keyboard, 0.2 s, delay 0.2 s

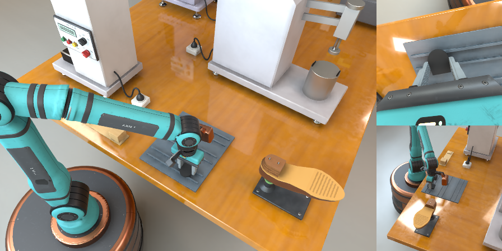R 4 971 608, 0 100 0, -87 0 50, 47. Base. Camera 1001, 1 76 65, 100 -1 0

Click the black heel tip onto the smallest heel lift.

> d27 r33 s5 e9 x10
